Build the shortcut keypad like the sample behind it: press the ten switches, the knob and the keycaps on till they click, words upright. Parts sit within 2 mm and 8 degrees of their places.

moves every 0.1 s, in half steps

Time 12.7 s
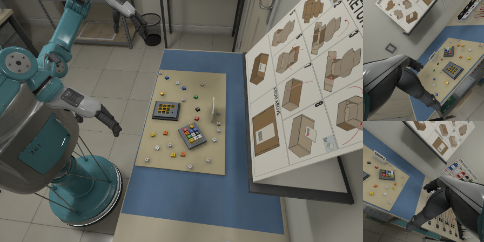C556 R433622329500600500595500470096t515488623i521606624m504606625e377591273 L441621432500600500405500530096t515512623i521394624m504394625e380618479

hold
R500496500 L500496500
R498488501e501494502 L498488501e494484501
R496474502e499484503 L496476502e487470502
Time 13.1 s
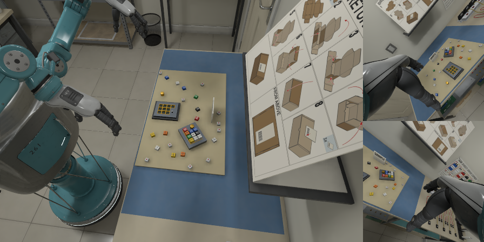C556 R433620329500600500595500470096t515488623i521606624m504606625e377591273 L441619432500600500405500530096t515512623i521394624m504394625e379617479

R496462502e496472504 L496464502e483454502
R496456500499500498500e494466505 L496454500499500498500e480442501
R500448500e492460506 L499446498e479434499
R500446500e491458509 L500446500e481432498
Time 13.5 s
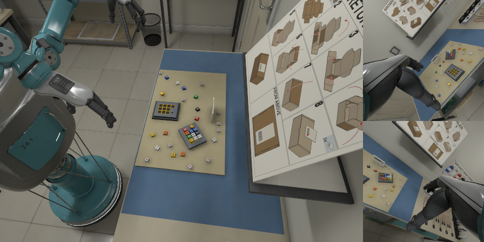C556 R432609329501600499595499470096t515488623i521606624m504606625e375583274 L441608432501600500405501530096t515512623i521394624m504394625e375605479

R500448500e491458509 L501450502e483436497
R500454500e490460507 L500454500e486442498
R500460500e491462504 L500460500e488448499
R500460500e491462504 L500460500e489448501
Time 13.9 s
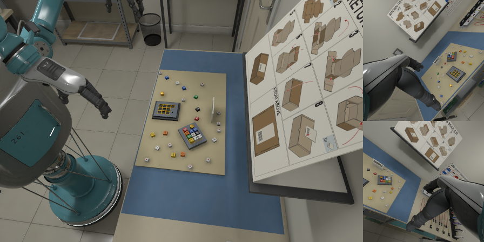C556 R432600329501600499595499470096t515488623i521606624m504606625e373575276 L441599432501600500405501530096t515512623i521394624m504394625e372592479

R500458500e492460506 L500458500e490446498
R500458500e492462506 L500458500e491448500
R502460499e494462505 L500458500e493450499
R502458499e494462505 L502458499e493448499
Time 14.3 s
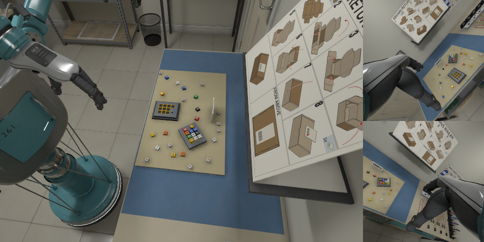C556 R433591329501600499595499470096t515488623i521606624m504606625e372567277 L441590432501600500405501530096t515512623i521394624m504394625e370581479

R500458500e494460505 L502458499e492446497
R500460500e494460505 L500458500e493448499
R502458499e494460505 L500458500500500500500e495450498
R502458499e494460505 L502458499e495450498
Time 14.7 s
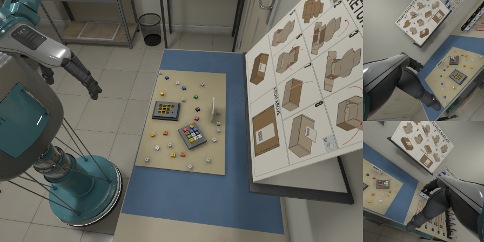C556 R433582329501600499595499470096t515488623i521606624m504606625e370558278 L441581432501600500405501530096t515512623i521394624m504394625e368570478

R502460499e494460505 L502460499e495450498
R502460499e496462504 L502460499e495450498
R502462499501500502500e497464504 L502462499500500500500e496454500
R500470500e498464501 L503470501e498458501
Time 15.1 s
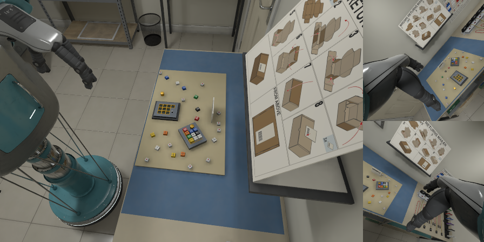C556 R433574329500600500595500470096t515488623i521606624m504606625e369550279 L441573432500600500405500530096t515512623i521394624m504394625e367560478

R502480499e499474498 L503480501e499470503
Le501488502
hold
hold
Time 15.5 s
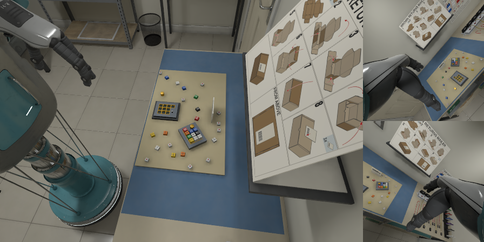C556 R433572329500600500595500470096t515488623i521606624m504606625e369547279 L442571432500600500405500530096t515512623i521394624m504394625e367556478

hold
hold
hold
B506503500
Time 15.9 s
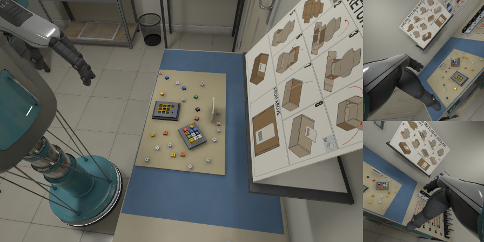C556 R433572329500600500595500470096t515488623i521606624m504606625e369547279 L441571432501600500405501530096t515512623i521394624m504394625e367556478

B516509499
B529517499
B539523498
B547527498
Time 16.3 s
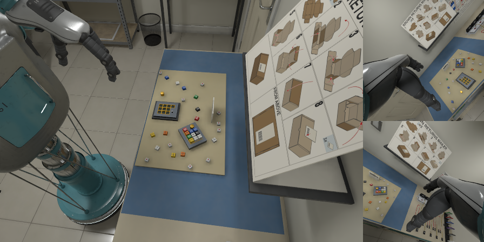C556 R448572332500600500595500469096t515488623i521606624m504606625e381547281 L457571435501600500405501531096t515512623i521394624m504394625e380556481

B551530498
R500500500 B552531498
B550529498
B544525498
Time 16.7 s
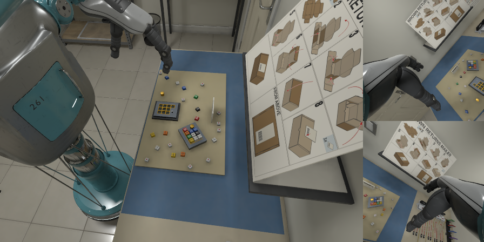C556 R474572337500600500595500469096t515488623i521606624m504606625e406547287 L483571440500600500405500531096t515512623i521394624m504394625e406556486

B536520498
B525514499
L492496497500500500500 B512507500
L493496499
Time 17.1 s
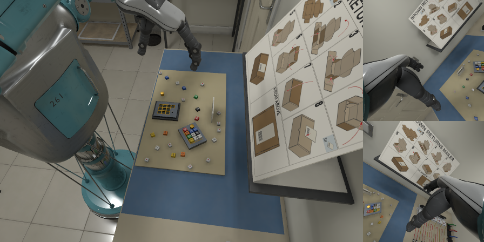C556 R485572338499600500595500469096t515488623i521606624m504606625e419547289 L494571441500600500405500532096t515512623i521394624m504394625e420556488

hold
hold
hold
hold
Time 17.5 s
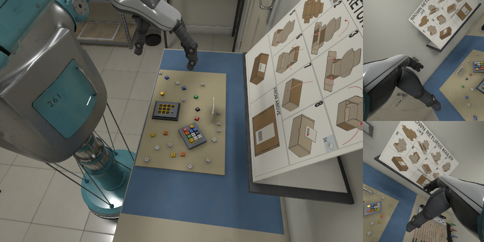C556 R483572338500600500595500469096t515488623i521606624m504606625e419547289 L493571441500600500405500532096t515512623i521394624m504394625e419556488

hold
hold
hold
hold
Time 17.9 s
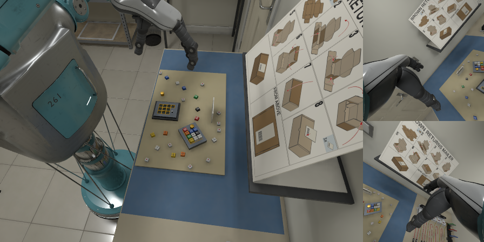C556 R483572338500600500595500469096t515488623i521606624m504606625e419547289 L493571441500600500405500532096t515512623i521394624m504394625e419556488

R493500477
R484500450
R476500429
R473500419
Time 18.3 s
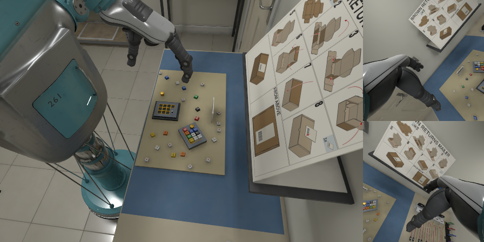C556 R480572327500600500595500469096t515488623i521606624m504606625e416548281 L493571441500600500405500532096t515512623i521394624m504394625e419556488

R472500411
R469500406
R466500399
R466498394
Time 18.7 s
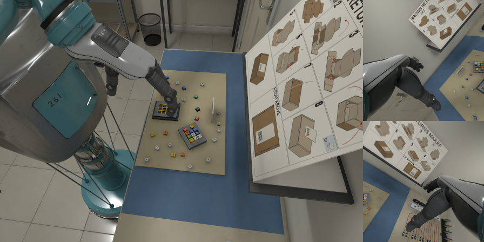C556 R473572307500600500595500469096t515488623i521606624m504606625e407551265 L493571441500600500405500532096t515512623i521394624m504394625e419556488

R465500393
R466500394
R466500396
R466500401
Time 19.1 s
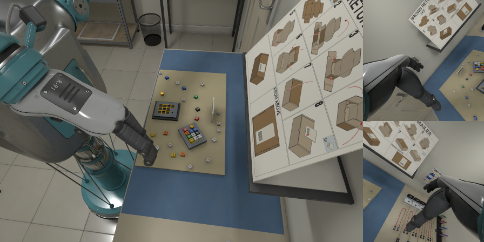C556 R466572285500600500595500469096t515488623i521606624m504606625e395557251 L493571441500600500405500532096t515512623i521394624m504394625e419556488

R470500408
R473500418
R478500428e457514477
R481500440
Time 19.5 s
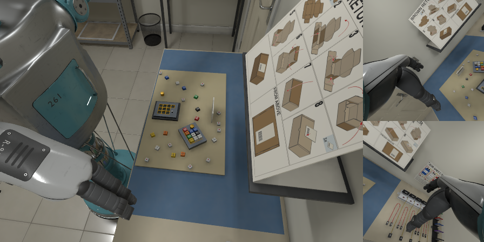C556 R460572268500600500595500469096t515488623i521606624m504606625e385562244 L493571441500600500405500532096t515512623i521394624m504394625e419556488

R488498466
R496500488
hold
R501500502
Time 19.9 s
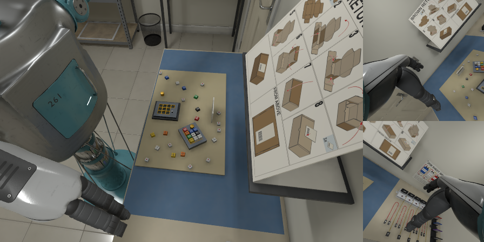C556 R459572265500600500595500469096t515488623i521606624m504606625e382563243 L493571441500600500405500532096t515512623i521394624m504394625e419556488

hold
hold
R500500500 L501502502
L504510504
L508522512
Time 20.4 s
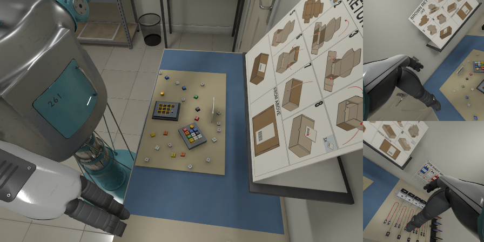C556 R459572265500600500595500469096t515488623i521606624m504606625e382563243 L494572442500600500405500532096t515512623i521394624m504394625e419557489

L514538520501500502500
L520556526500500504500
L525574528500502504500e523566520
L528590524500504504500e528584520
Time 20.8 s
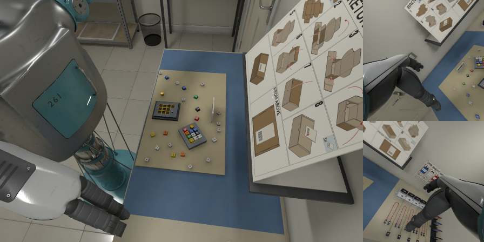C556 R459572265500600500595500469096t515488623i521606624m504606625e382563243 L498585447498600500405498533096t515512623i521394624m504394625e422566492

L528606520500504504500e529592514
L527618509503506505500e529600508
Re503500501 L525624492503510505500e533610499
L522630476503512505500e531616491
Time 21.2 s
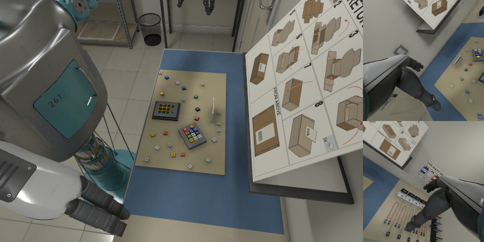C556 R459572265500600500595500469096t515488623i521606624m504606625e382563243 L503610447494600500408494538096t515512623i521394624m504394625e429588494

L519626457501514502500e530614480
L511628445501516502500e527618469
L507614429500518500500e528614457
L503600416499520498500e526604449
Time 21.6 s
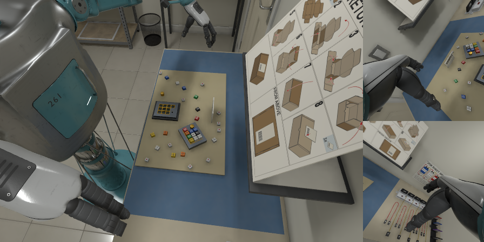C556 R459572265500600500595500469096t515488623i521606624m504606625e382563243 L505636435493600502413493549096t515512623i521394624m504394625e435612487

L499586409500520496500e522596445
L495572409499518494500e517584440
L491556411497516495500e514572442
L490542418497516495500e511560445
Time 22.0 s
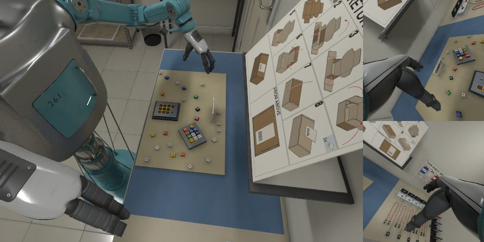C556 R459572265500600500595500469096t515488623i521606624m504606625e382563243 L504650416496600501420496560096t515512623i521394624m504394625e439630475

L492530430497514495500e507548452
L492520444497510495500e504536462
L492512462498506496500e501524475
L497506479
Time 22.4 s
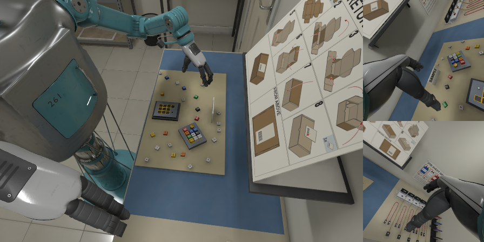C556 R459572265500600500595500469096t515488623i521606624m504606625e382563243 L503654405500600500424499565096t515512623i521394624m504394625e440638467

L499502494
hold
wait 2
Lm500503500
Li498500500m500520498
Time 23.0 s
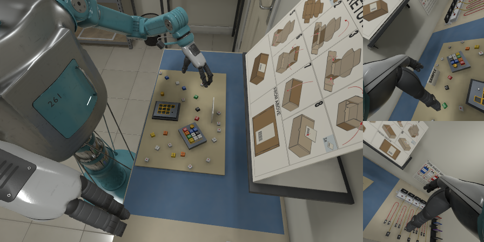C556 R459572265500600500595500469096t515488623i521606624m504606625e382563243 L503654405500600500424500565096t515512623i521394624m504396625e440638466

Li496500500m500547483
Li495500500m502555459
Lm502538454
Li498500500m502515468
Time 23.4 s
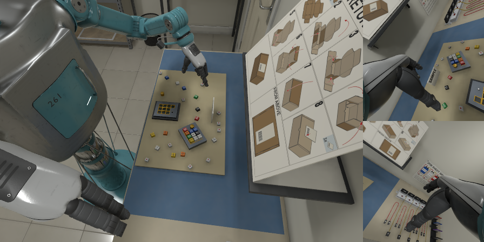C556 R459572265500600500595500469096t515488623i521606624m504606625e382563243 L503654405500600500424500565072t515512623i516396624m506455582e440638466

hold
Lm500501496
Lt500499500i500501500
L501504502t500494501i500507501
L502510504t500489501i500511501
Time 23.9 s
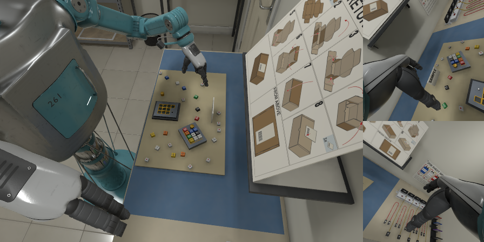C556 R459572265500600500595500469096t515488623i521606624m504606625e382563243 L503654405500600500424500565068t515510623i516398625m506457574e440638466

L504516512t500485501i500514501
L505518520499500498500t500487500i500514500
L509524527t500488500i500513500
L512528532t500487500i500512500
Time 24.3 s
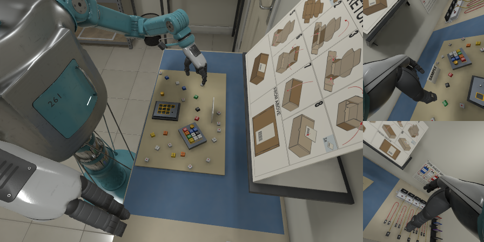C556 R459572265500600500595500469096t515488623i521606624m504606625e382563243 L504658409500600500424500565042t515494624i516416625m506457574e437639469

L511532537t500487500i500512500
L511534541t500489500i500505500
L512536543t500493500i500505500
L513536545t500498500
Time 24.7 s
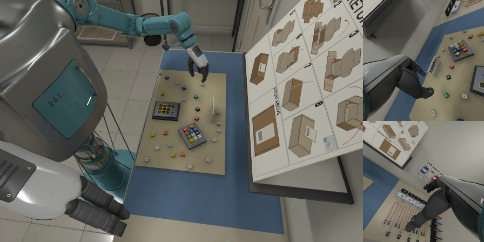C556 R459572265500600500595500469096t515488623i521606624m504606625e382563243 L507665417500600500424500565024t515480624i516425625m506457574e433639472

L513536545t500501500i500501500
L515536544t500491498i500510498m500500498
L514538542t500499500i499500500m500499500
L514538542t501491498i501509498m500500499
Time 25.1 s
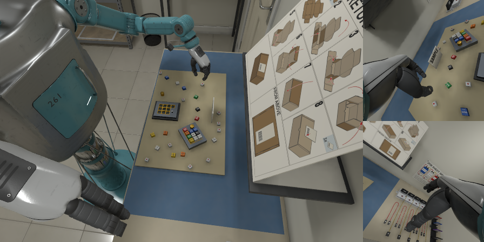C556 R459572265500600500595500469096t515488623i521606624m504606625e382563243 L510673426500600500424500565016t515475624i516432625m506457573e430638474

L511538541t500503501i500497501m500500501
L512540539
L511540537i499495501
L509540531
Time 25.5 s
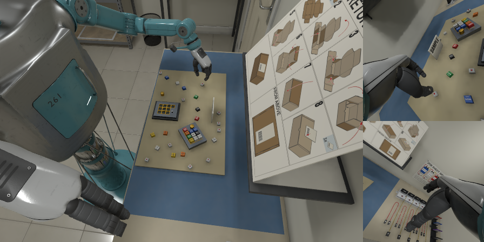C556 R459572265500600500595500469096t515488623i521606624m504606625e382563243 L512681434500600500424500565019t515477624i516429625m506457574e428639475

L508536525
L507532519
L505530515
L503526510
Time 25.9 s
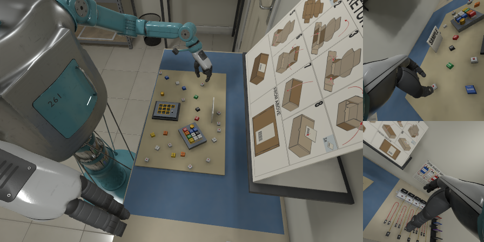C556 R459572265500600500595500469096t515488623i521606624m504606625e382563243 L514688439500600500424500565020t515478625i515428625m506457574e428640474

L500522504
L501516502
L501510502
hold
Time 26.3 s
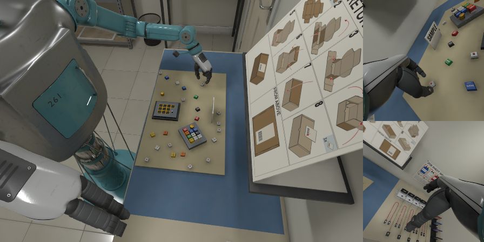C556 R459572265500600500595500469096t515488623i521606624m504606625e382563243 L514692440500600500424500565020t515478625i515428625m506457574e428641473

hold
hold
L501518497500502500500t500495500i500504500
L501532497t500493500i500505500
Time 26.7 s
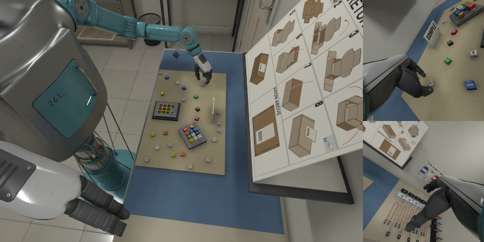C556 R459572265500600500595500469096t515488623i521606624m504606625e382563243 L514694439500600500424500566017t515476625i515430625m506457574e428641473

L502532499i500505500
L502520499t500495500i500505500
L500512500t500496500i500505500
Lt500496500i500505500
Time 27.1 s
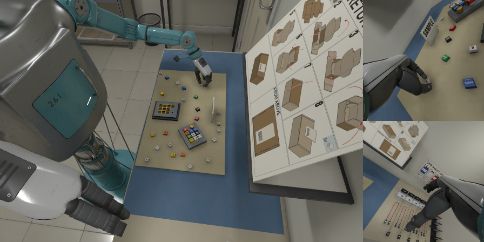C556 R459572265500600500595500469096t515488623i521606624m504606625e382563243 L514698439500600500424500565008t515469625i516436626m506457574e428643471

L500502500t500495500i500505500
Lt500495500i500505500
Lt500495500i501505500
Lt500498499i500503499
Lt500494498i501506498m500500498
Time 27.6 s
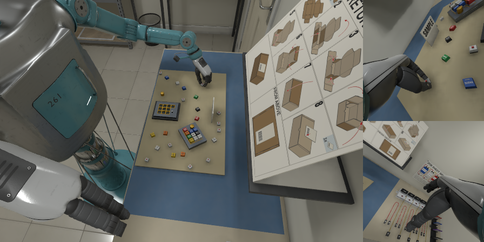C556 R459572265500600500595500469096t515488623i521606624m504606625e382563243 L514698439500600500424500565003t515466625i516440626m506457574e428643471

Lt501492497i501508497m500500497
L499496498m500500497
L488480488500494500500t500491498i501508498m500500497
L473462473500486500500m500500497e470504512
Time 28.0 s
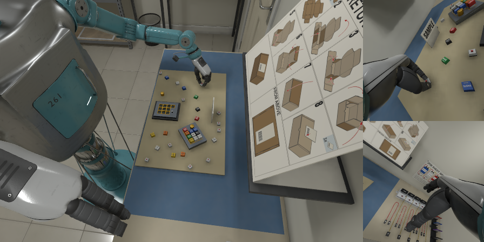C556 R459572265500600500595500469096t515488623i521606624m504606625e382563243 L513696438500600500423500563001t515465625i516441626m506456570e427643471

L443460443500472500500m500500497e447518506
L418466416500460500500t501492497m500500497e432538489
L403478403500452500500e426554463
L402490401500450500500m500500497e428564435
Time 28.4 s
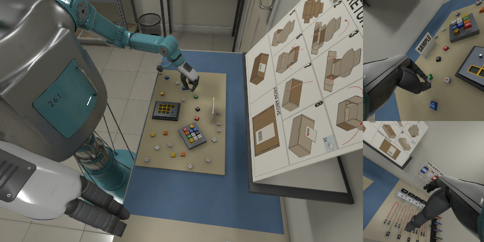C556 R459572265500600500595500469096t515488623i521606624m504606625e382563243 L495690421501600500408500538001t515465624i516441626m506456567e414650469

L408498405500452500500
L417502414500456500500m500500497
L437506435500466500500
L458508456500478500500
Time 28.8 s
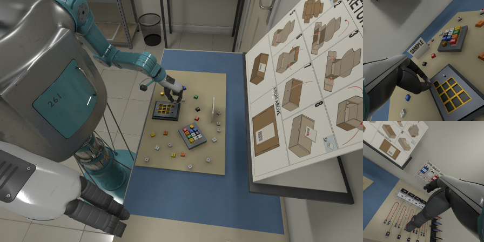C556 R459572265500600500595500469096t515488623i521606624m504606625e382563243 L480690405501600500401501511001t515465624i516441626m506456564e401661453

L480506478t501492498m500499498
L495504494501498502500
L500502500
hold
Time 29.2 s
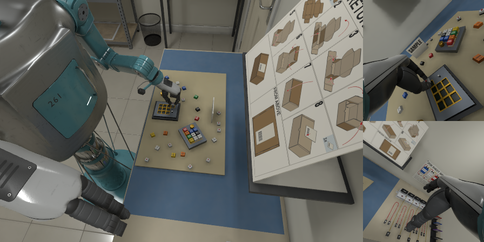C556 R459572265500600500595500469096t515488623i521606624m504606625e382563243 L478691403500600500400500508002t515465624i516441626m506455562e399662449

L500502500
L498508501500498500500
L497516499
L497516499
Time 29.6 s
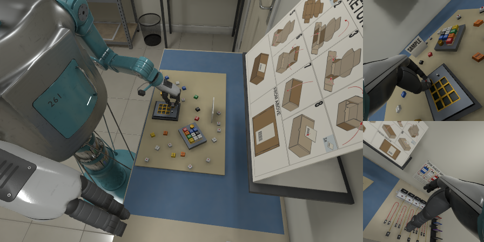C556 R459572265500600500595500469096t515488623i521606624m504606625e382563243 L478693403500600500400500507002t515465624i516441626m506455562e398662449

L500512500
L500506500
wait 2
L500500500
Lt501494498i501506498
L500502500t500498499i500502499
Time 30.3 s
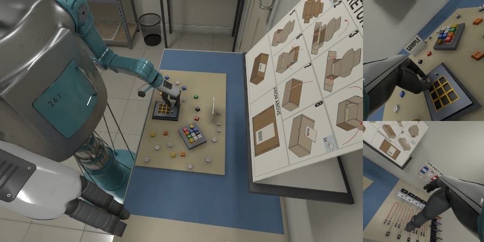C556 R459572265500600500595500469096t515488623i521606624m504606625e382563243 L478694403500600500400500507002t515465624i516441626m506455562e397662449

Lt500501500i500499500
L500502500t500501500i500499500
Lt500502500i500498500
Lt500502500i500497500
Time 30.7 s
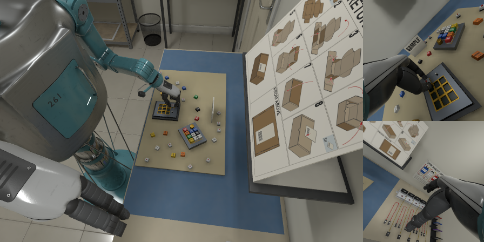C556 R459572265500600500595500469096t515488623i521606624m504606625e382563243 L478694403500600500400500507005t515467624i516440626m506455562e397662449

L500500500t500503500i499496500
L503488501i499496500
L503478501t500501500i499496500
L503482501i500499500m500501504
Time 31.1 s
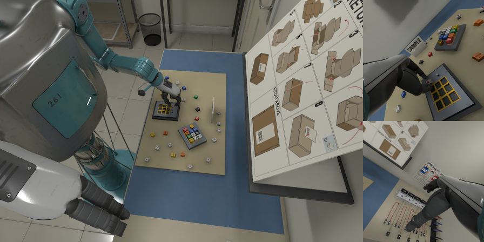C556 R459572265500600500595500469096t515488623i521606624m504606625e382563243 L478692403500600500400500507009t515470624i515435625m506455562e398662449

Li500501500
Lm500501508
Li500502500m500500505
Lt500497500i500503500m500500507
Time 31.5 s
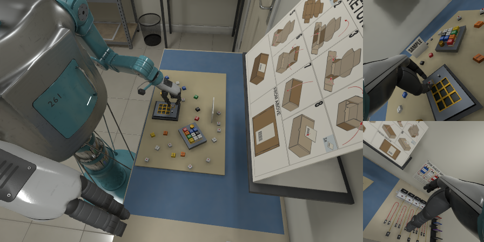C556 R459572265500600500595500469096t515488623i521606624m504606625e382563243 L478691403500600500400500507008t515470624i515436626m506457569e398662449

L500502500t500495500i501506500
L500504500i501506500
Lt500495500i501506500
L500502500t500496500i500506500
